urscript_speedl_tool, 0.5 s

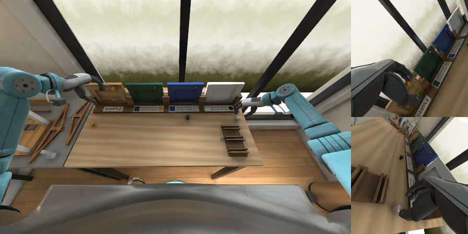R 389 559 402, 0 100 0, -87 0 49, 38, tips 15 21 125, 24 74 126, 6 73 125. L -342 369 368, 7 98 19, -36 21 -91, 49, tips 15 -15 124, 24 -78 126, 7 -78 126. Base. Head 0 56. Camera 631, 0 83 56, 100 0 0

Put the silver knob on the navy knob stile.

speedl(in_tool([-0.002, -0.002, 0.075, -0.01, -0.01, 0.00]), a=5) # right
rq_move(166) # right
set_thumb([0.000, 0.010, 0.000]) # right
set_index([0.000, -0.008, 0.000]) # right
set_middle([0.000, -0.006, 0.000]) # right
speedl(in_tool([0.000, 0.000, 0.000, 0.00, 0.00, 0.00]), a=5) # left
rq_move(126) # left
set_thumb([0.000, 0.000, 0.000]) # left
set_index([0.000, 0.000, 0.000]) # left
set_middle([0.000, 0.000, 0.000]) # left
set_base([0.000, 0.000, 0.000])
set_head([0.00, 0.00])
